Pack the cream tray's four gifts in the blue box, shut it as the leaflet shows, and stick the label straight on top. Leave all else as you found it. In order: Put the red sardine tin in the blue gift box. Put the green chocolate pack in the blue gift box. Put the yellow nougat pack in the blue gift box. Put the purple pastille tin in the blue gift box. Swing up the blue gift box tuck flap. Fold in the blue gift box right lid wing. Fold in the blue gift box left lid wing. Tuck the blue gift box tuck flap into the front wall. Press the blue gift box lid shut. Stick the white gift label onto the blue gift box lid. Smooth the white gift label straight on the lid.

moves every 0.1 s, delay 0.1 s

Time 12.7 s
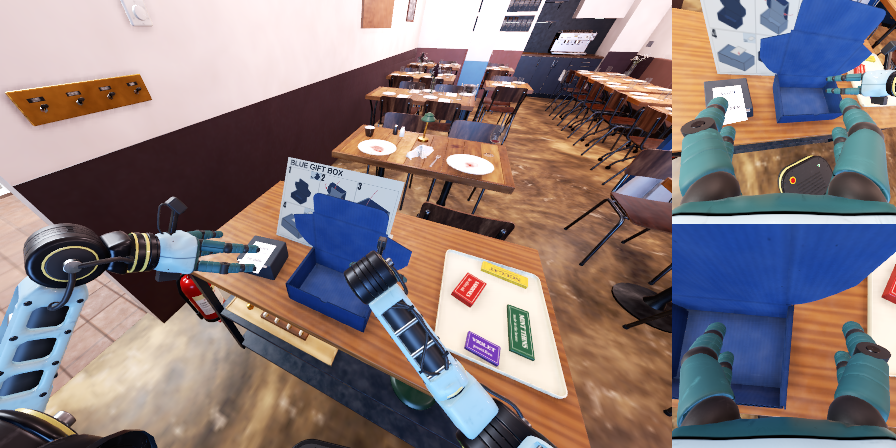C541 R523623337520582554594499467112t519432630i519569630m481568630r481432630e561615257 L446587329555560558581478446112t519566631i519434631m481434631r481566631e395604243

R441503530499496502500e466472531
R452503525500496502500e477472529
R465502518500497502500e487476524
R481501509e494486514
hold
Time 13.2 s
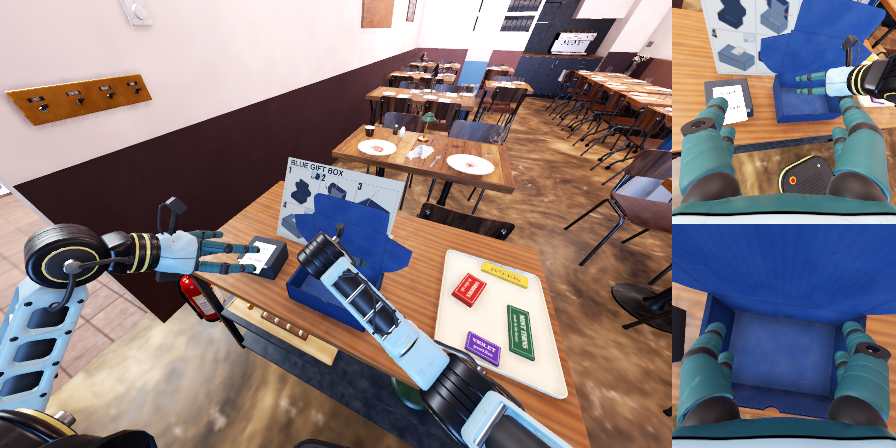C541 R501625348517583553596499471112t519432630i519569630m481568630r481432630e547603270 L446587328555560558581478446112t519566631i519434631m481434631r481566631e395604242

hold
hold
hold
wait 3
R502499499
hold
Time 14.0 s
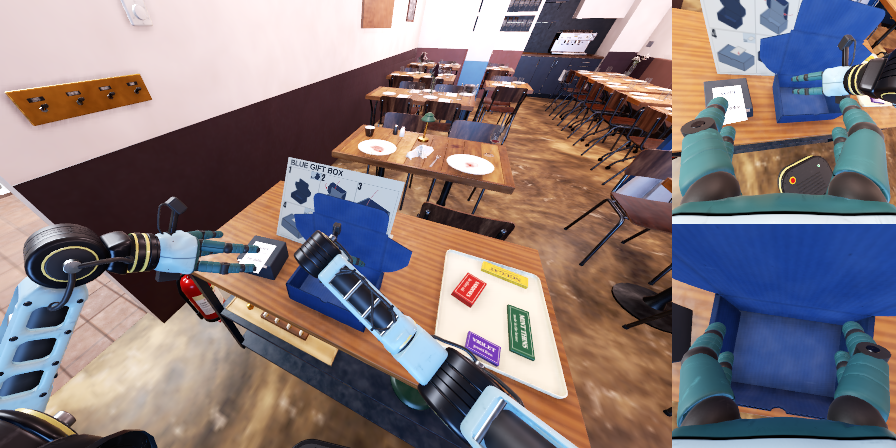C541 R501625349516583554596500472112t519432630i519569630m481568630r481432630e547603271 L446587329555560558581478446112t519566631i519434631m481434631r481566631e395604242

hold
hold
R508497494t500506501i500494501m500496501r500505501
R519494488t500512501i500488501m500490501r500511501
R535491480500502500500t500511501i500490501m500488501r500510501
R550490473500504500500t500512500i500487500m500486500r500513500e537517485
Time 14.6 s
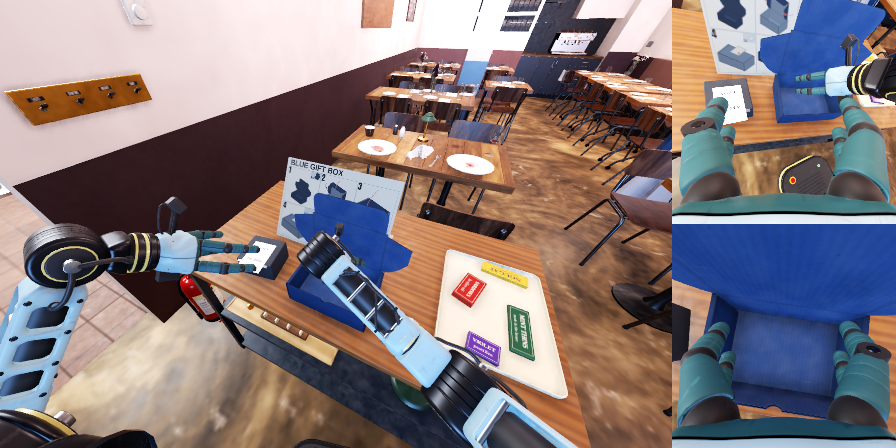C541 R503624347515583554596500472109t519438631i519563631m481564630r481436631e549604270 L446587329555560558581478446112t519566631i519434631m481434631r481566631e395604242

R560492469500506499500t500512500i500488500m500487500r500512500e543518481
R564495466500507499500t500511500i500488500m500488500r500512500e544517477
R565497466500509499500t500502500i500496501m500495501r500504501e542516473
R565498467500510499500t500506500i500489501m500489501r500511501e541513471
R566500470500511499500t500502500i500497500m500497500r500503500e541509470
